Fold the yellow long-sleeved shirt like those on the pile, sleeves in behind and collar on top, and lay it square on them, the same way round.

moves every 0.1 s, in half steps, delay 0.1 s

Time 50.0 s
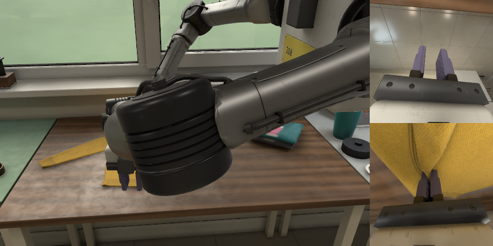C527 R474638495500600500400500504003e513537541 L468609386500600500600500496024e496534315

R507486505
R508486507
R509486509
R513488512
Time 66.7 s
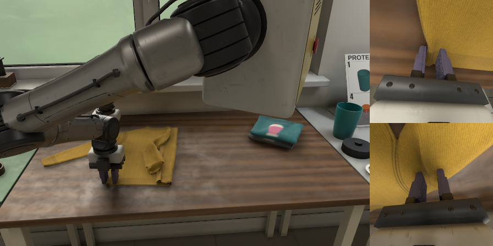C527 R427641496500600500400500504017e493554522 L442641432500600500600500496014e422556363

hold
hold
hold
R506504499500500500493 L504504498498500501493
R508504498500500500493 L508504498498500501493
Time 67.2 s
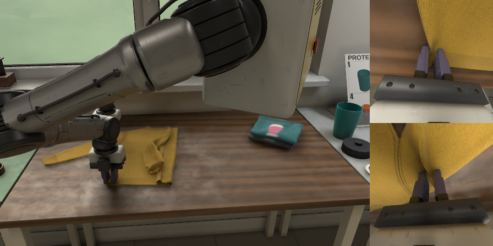C527 R427641496500600500400500504014e493554522 L442641432500600500600500496014e422556363

L508504498500500500493
hold
hold
R504504500
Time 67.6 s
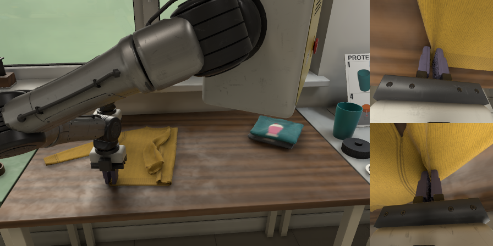C527 R428641496499600500400499504004e494554523 L443641432500600500600500496006e422556363

hold
hold
R506494499500500500500 L502500499499500503500
R511482499499500503500 L504496498500500504500
R512474501501500506500 L504492498501500506495
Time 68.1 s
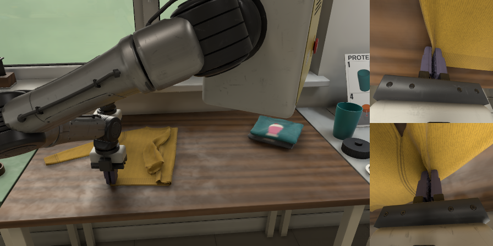C527 R428640495499600500400499504004e495553525 L443641432499600500600501496005e422556363

R512470501501500506500 L502488499501500506500
R513470500501500506500 L502488499501500506500
R516470501500500509500 L504488500501500506500
R519472502500500509500 L506490499499500507500
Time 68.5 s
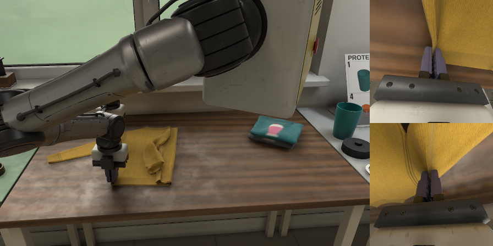C527 R431634496495600500400495504004e497550529 L443639432495600500600505496005e422555363

R522474500500500509500 L508490498500500509500
R526476498499500512500 L508490498501500511500
R530478498500500513500 L508490498502500513500e498496510
R538480499501500515495 L511492499500500513500
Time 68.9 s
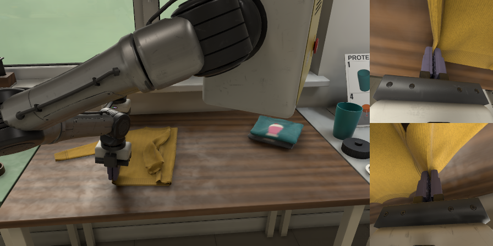C527 R435629496487599500401487504004e503546536 L445636431489599501599511496003e422555363

R540480500501500515500e539484534 L513494500500500513500
R545482500501500515500 L515496499500500513500
R545486500502500517500 L515496499500500513500
R547494499502500517500 L514498497500500513500
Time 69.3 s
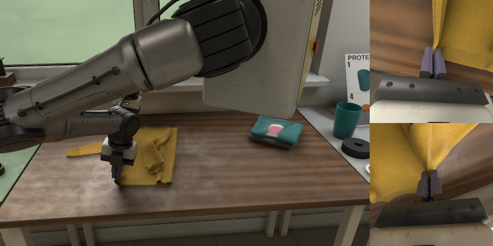C527 R444624496476597501403476504003e511544543 L447635431479598501598521496003e422555366

R544500498499500516500 L514500497500500513500
R543508496499500516500 L514502497500500513500
R541512497502500517500 L513502500501500515500
R541514497502500517500 L513502500501500515500
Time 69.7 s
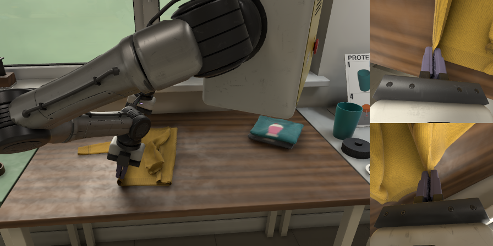C527 R454624495462593502407462504003e524547548 L451635431469595501595531496003e423558369

R539516498501500515500 L513502500500500513500
R535520498501500515500 L511504499501500511500
R532520497500500513500 L509504500501500511500
R528522497499500512500 L508506498499500512500
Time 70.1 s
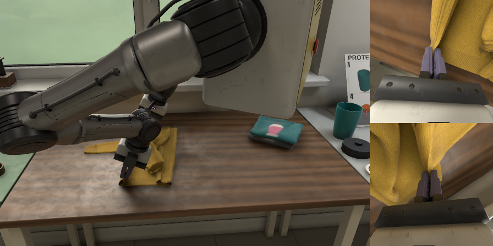C527 R462628495452588502412452504003e533552550 L453635431460592502592540496003e425561372

R524522499501498511500 L509506500501500511500
R522524500501500511500 L506506499501500511500
R519524497500500509500 L506506499500500509500
R515522499500500509500 L504506500499500507500
